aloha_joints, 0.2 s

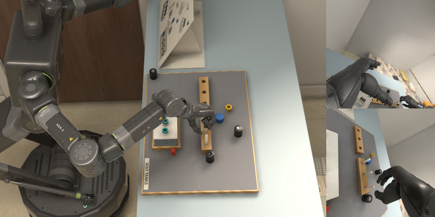R joints 98 56 -77 90 79 -63 -13, 621 -299 136, 21 -24 -95, 74 68 -1, 21, tips 15 29 124, 24 64 125, 6 65 125, -10 40 66, -22 39 60. L joints 76 35 -5 97 73 -82 77, 574 214 414, 20 -95 -24, -97 -22 5, 96, tips 15 12 123, 21 -106 124, 4 -106 125, -13 -107 122, -28 -104 102. Torso joints 192. Base. Camera 559 -1422 1637, -4 63 -77, 100 -2 -7
[1.320, 0.610, -0.085, 1.688, 1.270, -1.438, 1.347, 1.00, 0.015, 0.012, 0.123, 0.021, -0.106, 0.124, 0.004, -0.106, 0.125, -0.013, -0.107, 0.122, -0.028, -0.104, 0.102, 1.704, 0.970, -1.346, 1.563, 1.379, -1.098, -0.235, 0.22, 0.015, 0.029, 0.124, 0.024, 0.064, 0.125, 0.006, 0.065, 0.125, -0.010, 0.040, 0.066, -0.022, 0.039, 0.060, 0.192, 0.000, 0.000, 0.000]

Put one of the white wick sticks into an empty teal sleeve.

[1.320, 0.610, -0.085, 1.688, 1.271, -1.439, 1.347, 1.00, 0.015, 0.012, 0.123, 0.021, -0.106, 0.124, 0.004, -0.106, 0.125, -0.013, -0.107, 0.122, -0.028, -0.104, 0.102, 1.690, 0.959, -1.346, 1.538, 1.372, -1.078, -0.252, 0.22, 0.015, 0.028, 0.124, 0.024, 0.065, 0.125, 0.007, 0.065, 0.126, -0.010, 0.040, 0.067, -0.021, 0.039, 0.060, 0.192, 0.000, 0.000, 0.000]
